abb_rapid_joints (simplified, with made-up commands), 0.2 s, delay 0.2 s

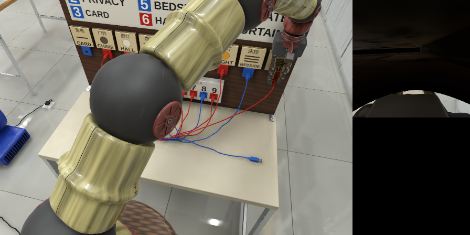R joints 32 44 20 53 4 56 -30, 725 -408 236, 13 -2 -99, -7 -100 1, 20. Torso joints 313. Camera -42 -175 820, 66 12 -74, 17 -99 -1
MoveAbsJ [31.6,44.3,19.6,52.7,3.8,56.0,-29.6], v10, fine, tool0;
g_MoveTo 20.1;
Set_torso [313.1];

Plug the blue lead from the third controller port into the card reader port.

MoveAbsJ [32.2,37.9,21.6,58.4,3.1,54.5,-22.8], v150, fine, tool0;
